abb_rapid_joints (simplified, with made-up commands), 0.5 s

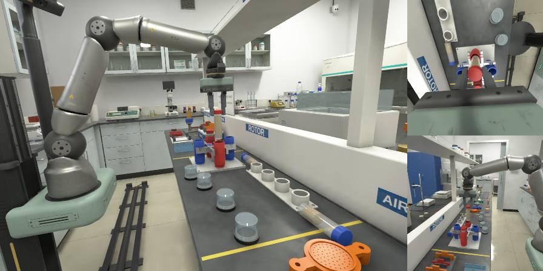R joints -8 20 -15 85 5 75 83, 559 -31 218, 1 0 -100, -100 0 -1, 33. Torso joints 446. Camera 342 -735 283, 22 96 -20, 97 -23 -5
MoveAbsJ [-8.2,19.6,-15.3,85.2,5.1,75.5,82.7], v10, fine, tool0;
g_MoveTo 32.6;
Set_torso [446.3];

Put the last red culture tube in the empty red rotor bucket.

MoveAbsJ [-8.1,20.9,-15.1,89.6,5.6,69.9,82.1], v80, fine, tool0;
g_MoveTo 26.6;
